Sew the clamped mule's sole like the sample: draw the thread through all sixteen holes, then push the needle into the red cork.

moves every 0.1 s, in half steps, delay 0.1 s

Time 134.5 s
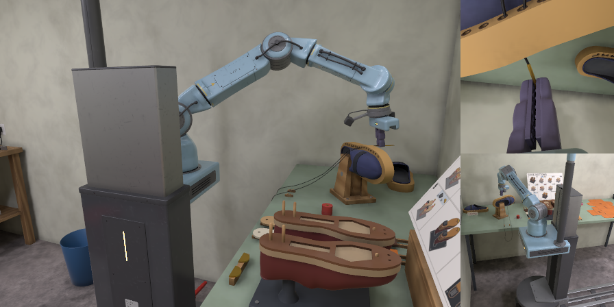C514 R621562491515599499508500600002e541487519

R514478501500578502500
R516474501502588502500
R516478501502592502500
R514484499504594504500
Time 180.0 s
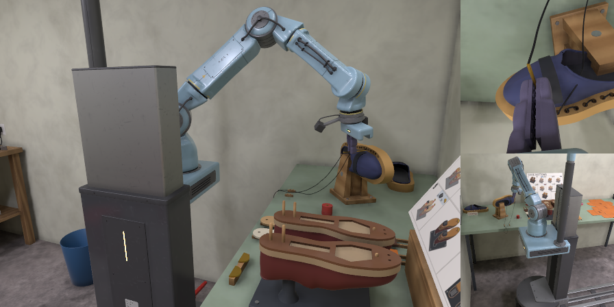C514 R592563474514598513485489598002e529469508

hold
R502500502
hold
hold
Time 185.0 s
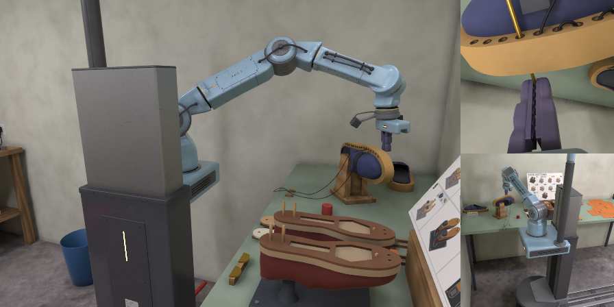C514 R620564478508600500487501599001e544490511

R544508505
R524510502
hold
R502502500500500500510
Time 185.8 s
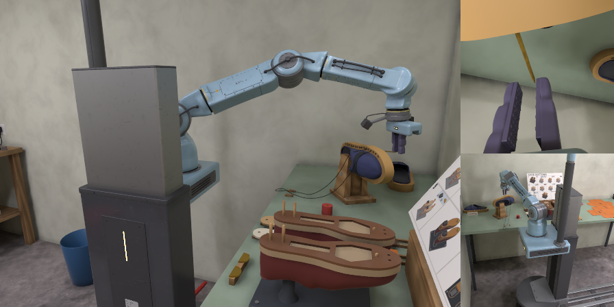C514 R628565479508600500487501599016e548500507

R488496501500500502500
R474492500500500504500
R458494497500500506500e485466523
R448498495499500508500
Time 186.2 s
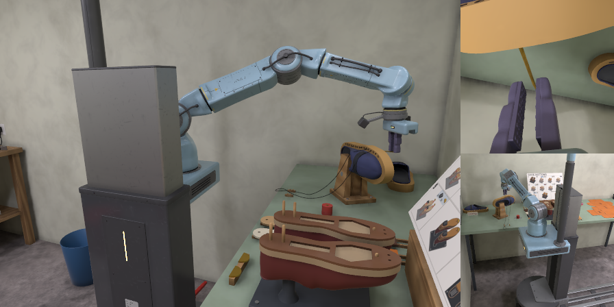C514 R624564479506600500487500599012e547497508

R456500495500500506500
R472500492500500504500
R488500495
hold
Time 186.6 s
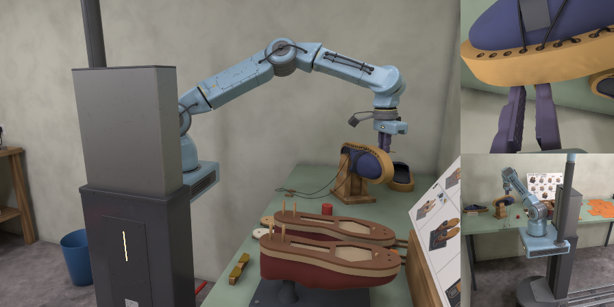C514 R616564478502600500488500599012e544491512

hold
R500500500500500500488
hold
hold
hold
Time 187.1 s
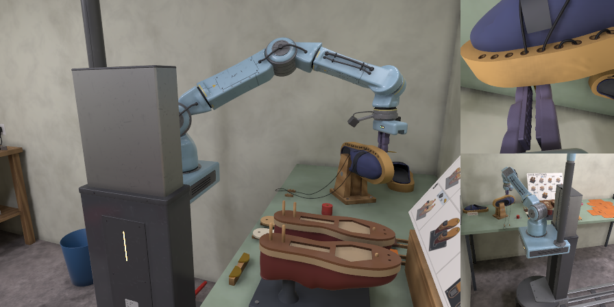C514 R616564478502600500487500599002e544490511

hold
hold
hold
R506500500501500492500
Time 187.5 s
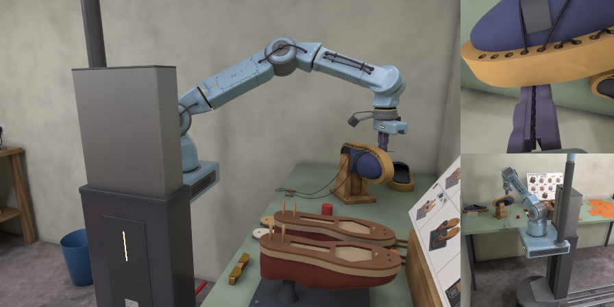C514 R616564478502600500487500599002e544490511

R514498501501500484500
R524496503501500482500
R534496504503502484500
R528494504501518492500
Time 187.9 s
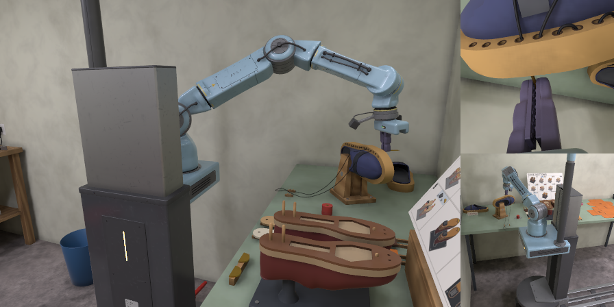C514 R621564478514599502488500599002e543489511

R516490501500538498500
R512482503500556500500
R514480501502572502500
R516478503502582504500
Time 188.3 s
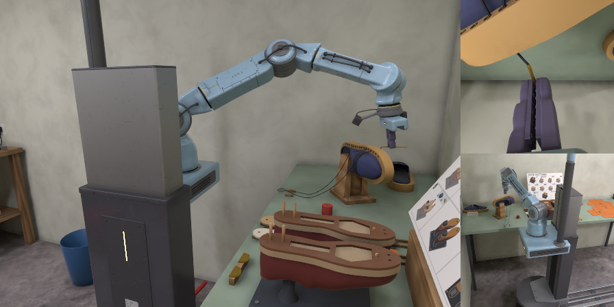C514 R624561478514599497520500598002e544491514

R516476501502590504500
R514480501504592504500
R512486499506594504500
R512492497508594502500
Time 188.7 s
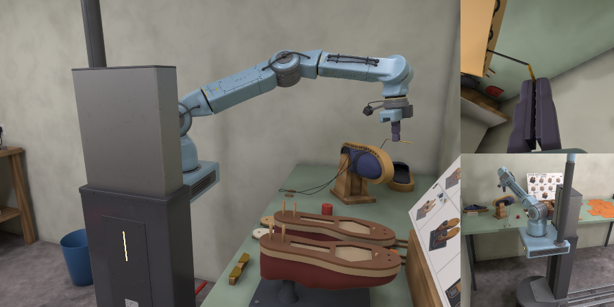C514 R627556479507599491577500563002e548499515

R510496495508594502500
R506500494508594501500
R506504494510596501500
R506504494510594499500
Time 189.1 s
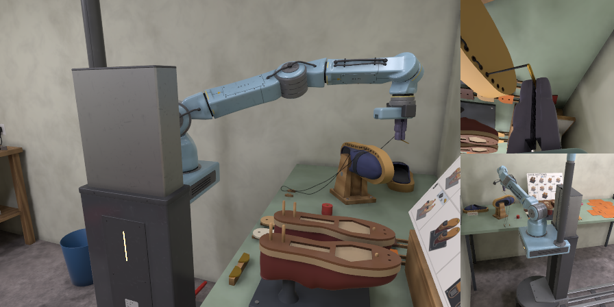C514 R629555478500600494600500497002e551509507

R506504492508594497500
R504504494506594494500
R504504496506592494500e502508504
R502510494504592496500
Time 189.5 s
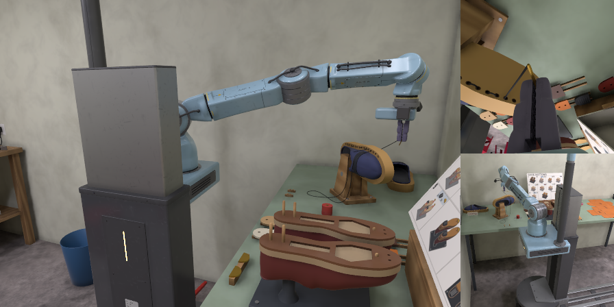C514 R630556477501600500574500433002e552513501

R500514496502588498500
R494520498500572500500
R490526497498556504500
R488520497498534506500
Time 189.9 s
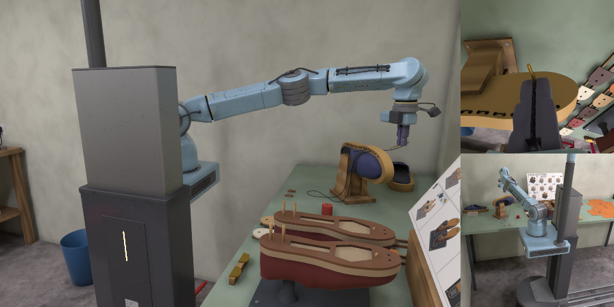C514 R629560476501600500523500403002e553515504

R488510497
R490502499500502502500
hold
hold
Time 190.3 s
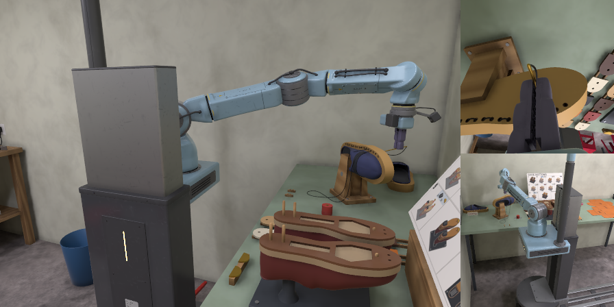C514 R627562475498600499513499401002e553516508

R500500500
hold
hold
R496502500
R490504499500500502500
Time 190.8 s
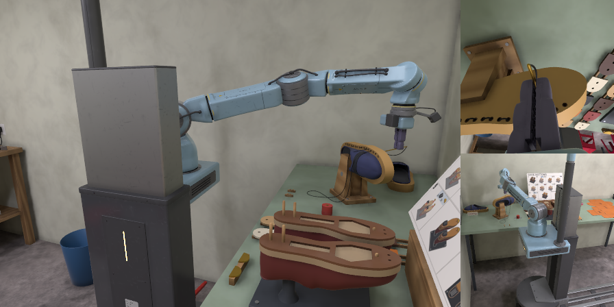C514 R627562475498600499513499401002e553516507

R488502501
R486502499
R490500499
hold
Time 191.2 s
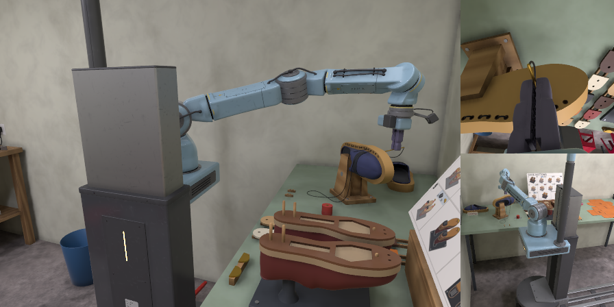C514 R624562475498600499513500401002e553514512

hold
hold
R486504497499500512500
R472508496499500520500
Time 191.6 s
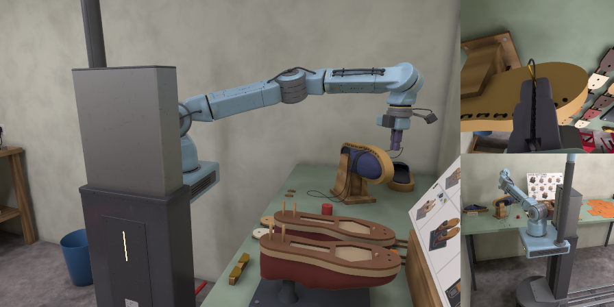C514 R624562475496600499513500401002e553514512

R466508496499502520500
R464504496497500514500
R476502497
R488500499500500502500e499502514
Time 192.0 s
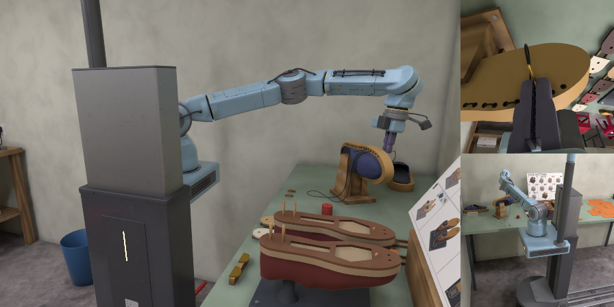C514 R617564474484599498513500401002e553515512

hold
R498502500500500500510
R500500500500500500506
hold
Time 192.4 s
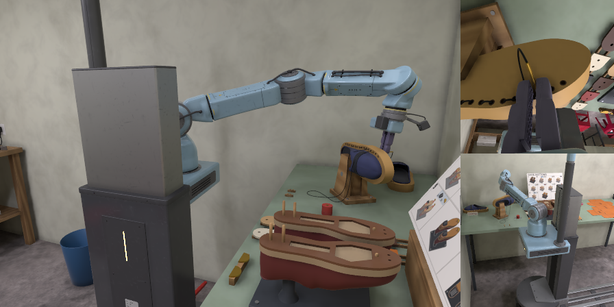C514 R616564474484599498513500401015e553515514

hold
R500496500
R504478498500500496500
R504462496503500490500
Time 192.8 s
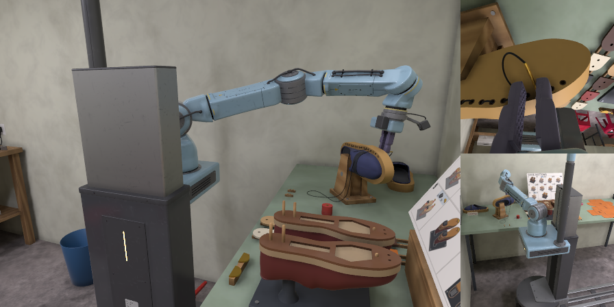C514 R617562474485599498513500401012e552514514

R480468493507502488500
R452486493513502491500
R436498494516500497500
R440508492514500501500
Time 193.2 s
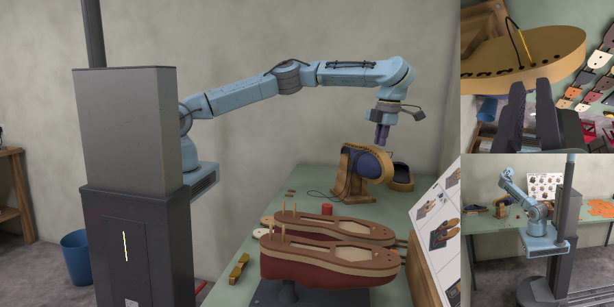C514 R608558473491599506512507401012e549504520

R466526494510502503500
R492538501508502502500
R504528500
hold
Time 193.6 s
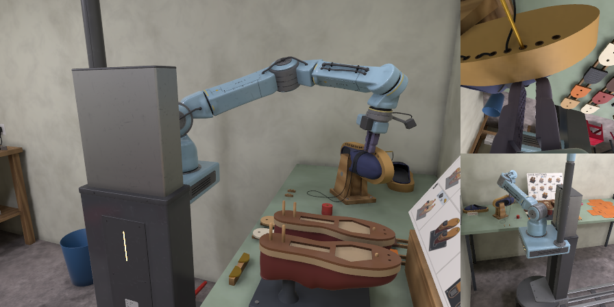C514 R604564472490599512511513401012e549505520

hold
hold
hold
hold
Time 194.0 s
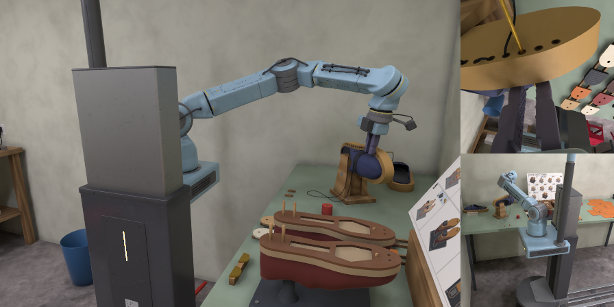C514 R604564472490599512511513401012e549505520

R500502500
R500502502500500500488
hold
hold
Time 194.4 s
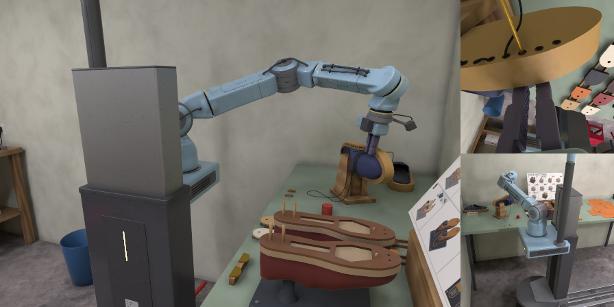C514 R604564472490599512511513401002e549505521

hold
hold
hold
R498500500
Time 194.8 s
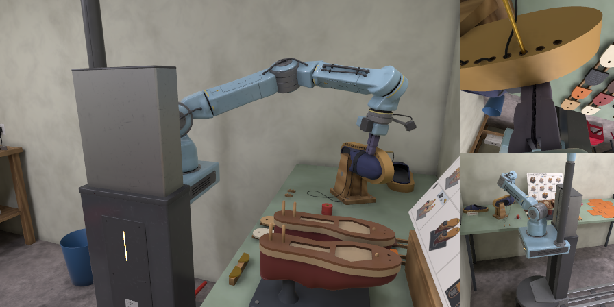C514 R604564472490599512511513401001e549505521

R486500499
R472500496
R456502493
R446504493e490484527
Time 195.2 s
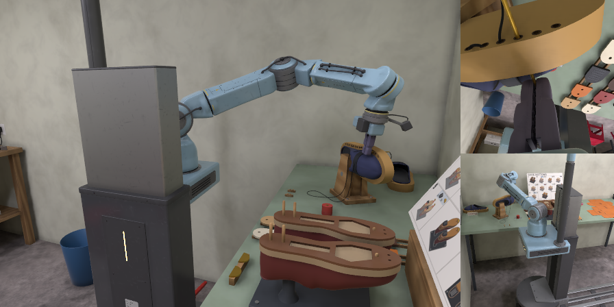C514 R599564471490599512511513401001e548503524

R458506495e493492524
R476508497
hold
R498502500500500500510
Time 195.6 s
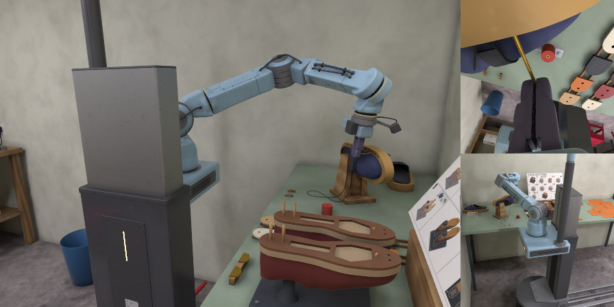C514 R593565471490599512511513401001e547501527

R500500500500500500506
hold
R500500500
hold
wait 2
